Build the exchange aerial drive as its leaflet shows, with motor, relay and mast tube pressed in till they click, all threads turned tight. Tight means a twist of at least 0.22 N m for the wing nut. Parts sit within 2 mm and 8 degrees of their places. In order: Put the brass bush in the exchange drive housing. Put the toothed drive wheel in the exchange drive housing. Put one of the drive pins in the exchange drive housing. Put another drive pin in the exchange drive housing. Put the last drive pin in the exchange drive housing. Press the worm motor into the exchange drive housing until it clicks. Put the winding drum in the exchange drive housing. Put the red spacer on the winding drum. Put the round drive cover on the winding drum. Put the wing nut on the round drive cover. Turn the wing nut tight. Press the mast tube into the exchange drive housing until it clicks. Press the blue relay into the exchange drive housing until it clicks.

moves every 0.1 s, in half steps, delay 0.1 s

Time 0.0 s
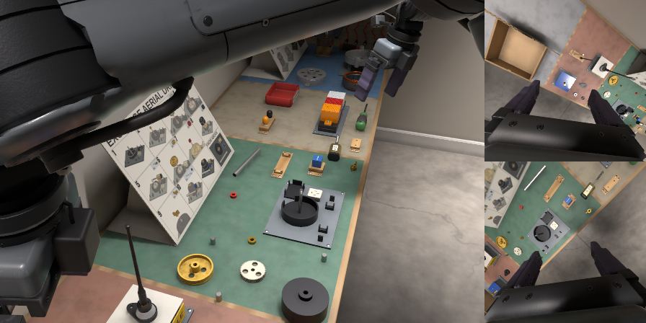C535 R574615481476597505581517556094e663547490 L460582307492599508498492600094e539509326

hold
B500496500
B498487500
B496475500
B495463500
B494453500
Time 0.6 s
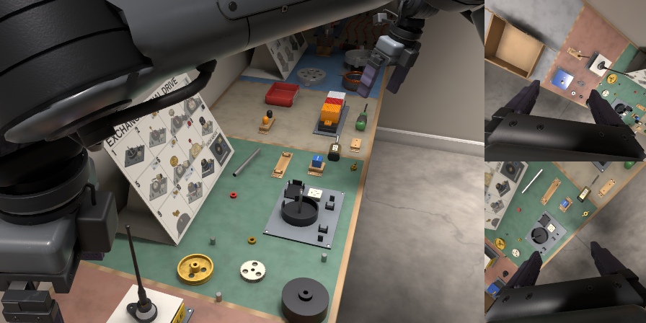C535 R578615488476597505581517556094e665547495 L463582313492599508498492600094e541509331

B493445500
B492440500
B492439500
B492440500
B492443500
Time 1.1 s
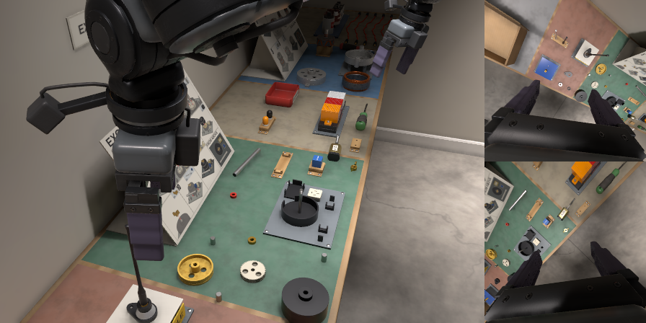C535 R592615517477597505581517556094e679547523 L477582343492599508498492600094e555509358

B493449500
B494457500
B496467500
B497479500
hold
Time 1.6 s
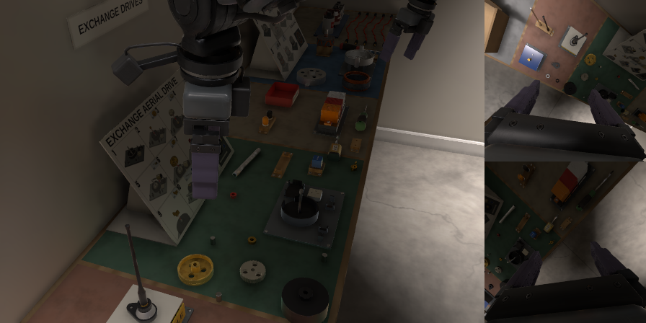C535 R603615539477597505581517556094e691547547 L488582365492599508498492600094e567509383

hold
hold
hold
hold
hold
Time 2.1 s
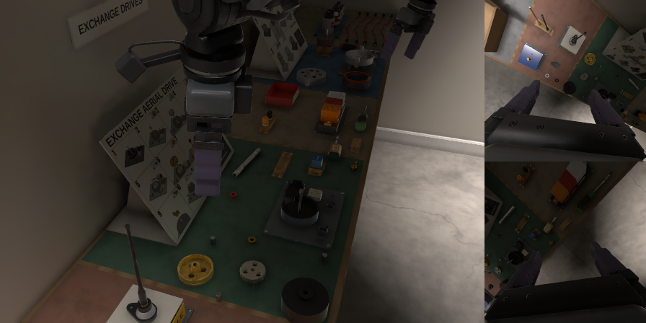C535 R603615539476597505581517556094e692547549 L489582365492599508498492600094e567509384

hold
B501503500
B506512500
B513525500
B519537500
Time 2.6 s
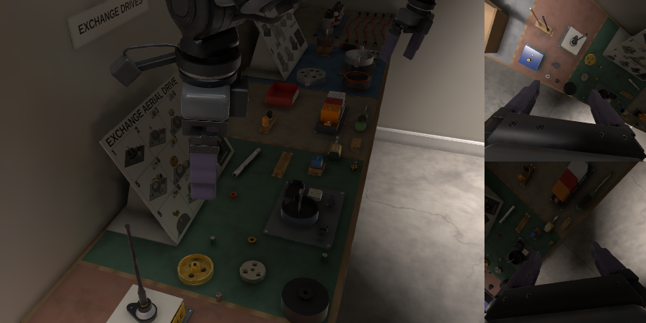C535 R601615537477597505581517556094e690547547 L486582363492599508498492600094e566509383

B523546500
B525549501
B524547501
B520540500
B515529500
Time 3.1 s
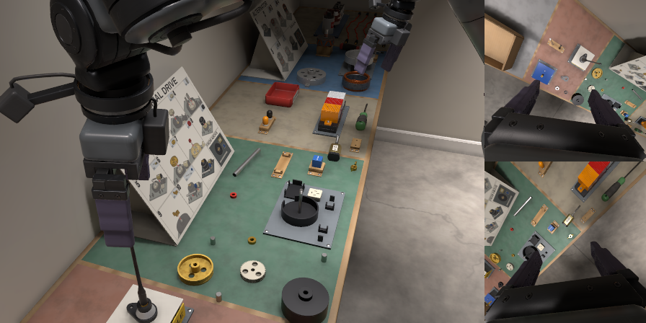C535 R580615517476597505581517556094e670547528 L466581342491599508498492600094e546509363

B509516500
hold
hold
hold
hold
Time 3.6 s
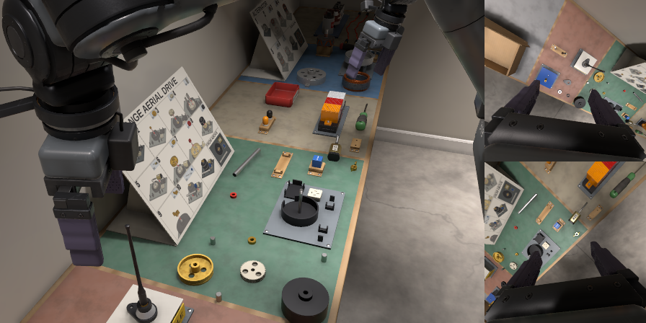C535 R575615512477597505581517556094e663547522 L461582338492599508498492600094e540509357

hold
hold
R489498496495494507460e513494492
R476498488488484514460e520500489
R455504473481472523460
